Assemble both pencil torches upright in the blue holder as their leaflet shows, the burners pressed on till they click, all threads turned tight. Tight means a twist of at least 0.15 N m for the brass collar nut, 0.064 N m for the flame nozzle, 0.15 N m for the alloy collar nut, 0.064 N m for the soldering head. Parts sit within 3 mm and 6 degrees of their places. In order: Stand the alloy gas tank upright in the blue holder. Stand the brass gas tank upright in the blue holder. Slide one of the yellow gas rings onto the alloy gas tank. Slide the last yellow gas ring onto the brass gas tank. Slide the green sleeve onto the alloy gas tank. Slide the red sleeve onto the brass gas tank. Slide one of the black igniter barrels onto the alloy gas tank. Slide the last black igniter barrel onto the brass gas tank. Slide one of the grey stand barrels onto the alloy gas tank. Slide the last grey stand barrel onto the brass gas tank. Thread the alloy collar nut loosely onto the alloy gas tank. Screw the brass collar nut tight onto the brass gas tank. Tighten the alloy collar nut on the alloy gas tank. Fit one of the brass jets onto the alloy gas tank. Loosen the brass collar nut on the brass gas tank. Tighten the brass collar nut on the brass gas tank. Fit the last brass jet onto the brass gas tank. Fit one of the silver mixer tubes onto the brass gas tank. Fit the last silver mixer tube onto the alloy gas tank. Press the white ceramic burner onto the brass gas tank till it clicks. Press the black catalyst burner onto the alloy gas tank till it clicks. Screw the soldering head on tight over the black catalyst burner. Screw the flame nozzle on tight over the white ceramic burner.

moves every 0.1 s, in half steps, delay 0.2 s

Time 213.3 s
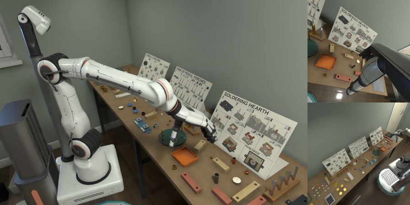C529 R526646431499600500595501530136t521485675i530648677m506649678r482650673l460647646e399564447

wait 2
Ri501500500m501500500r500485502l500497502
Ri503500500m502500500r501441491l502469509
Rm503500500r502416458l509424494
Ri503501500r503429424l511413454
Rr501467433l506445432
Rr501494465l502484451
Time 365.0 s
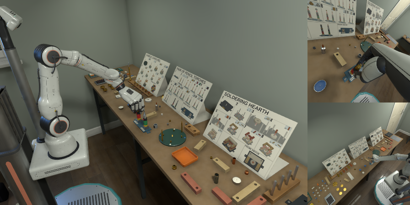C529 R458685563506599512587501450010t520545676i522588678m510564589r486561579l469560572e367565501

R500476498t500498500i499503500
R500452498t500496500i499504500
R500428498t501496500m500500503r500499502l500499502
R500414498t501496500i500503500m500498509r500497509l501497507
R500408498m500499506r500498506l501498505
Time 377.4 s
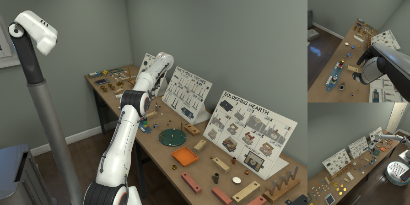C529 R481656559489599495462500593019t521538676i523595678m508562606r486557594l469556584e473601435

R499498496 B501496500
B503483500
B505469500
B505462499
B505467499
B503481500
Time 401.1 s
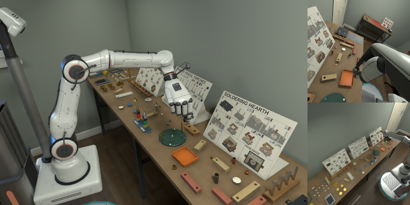C529 R523645481512599504529500404009t522545677i523586679m510564589r486560580l469559573e406569467

B476567500
B476565499
B477562499
B478561500
B479558500
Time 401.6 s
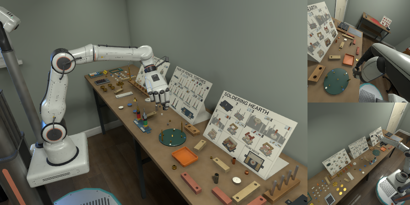C529 R499645512512599504528500404009t522545677i523586679m510564589r486560580l469559573e382569497

B480554500
B481551500
B482549500
B484545499
B485540499
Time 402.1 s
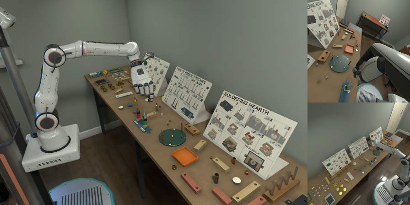C529 R480645535512599504528500404009t522545677i523586679m510564589r486560580l469559573e366569518

B487536500
B488533500
B490528500
B491523500
B493518500
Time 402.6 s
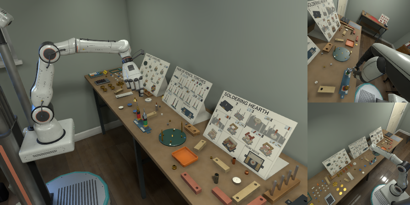C529 R466645553512599504528500404009t522545677i523586679m510564589r486560580l469559573e352569536

B495513500
B497508500
hold
hold
hold
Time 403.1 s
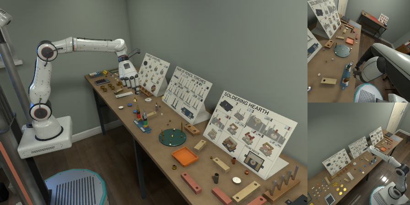C529 R460645561512599504528500404009t522545677i523586679m510564589r486560580l469559573e345569544

hold
hold
R492514500
R488532503500498500500
R488546503
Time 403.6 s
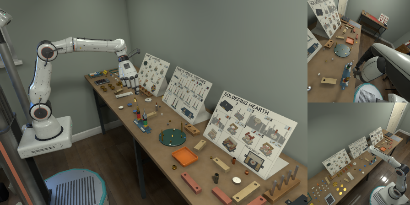C529 R460645561512599504528500404009t522545677i523586679m510564589r486560580l469559573e345569544

R490552502
R492544502
R496530499
R498514499
hold
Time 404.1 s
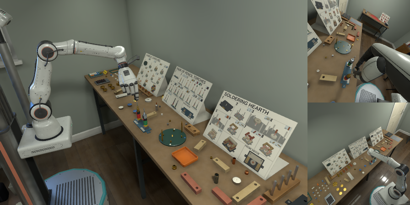C529 R458658562512599504529500404009t522545677i523586679m510564589r486560580l469559573e346569544

hold
hold
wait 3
R497508505500496500500
R496520509500494500500
R496538507
